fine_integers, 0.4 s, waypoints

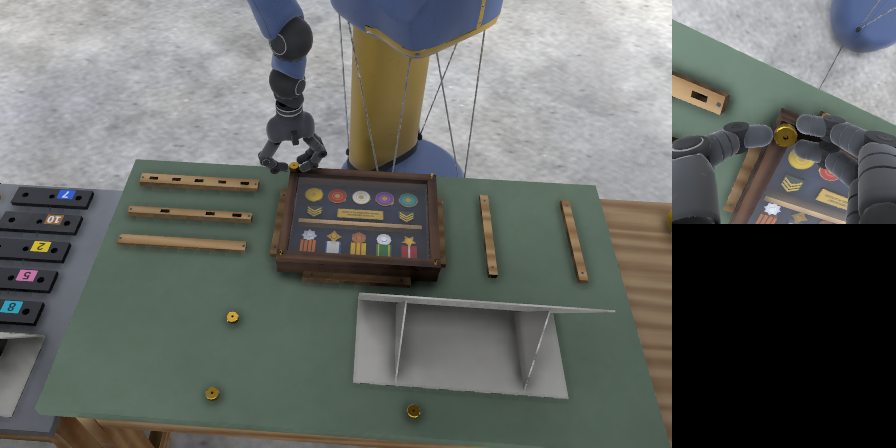R 308 -709 61, 0 0 -100, 33 94 0, 24, tips 0 -24 158, 15 22 160, -15 22 160. Base. Camera 1185 -1227 1094, -50 38 -78, 59 81 1
30807,-70858,6137,-5248,-30930,-62,2365,0,-2382,15849,1517,2228,16018,-1517,2239,15966,0,0,0

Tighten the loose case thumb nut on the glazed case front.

30994,-70939,6173,6635,-30658,-78,2363,0,-2424,15848,1517,2216,15978,-1517,2170,15951,-1,-4,1
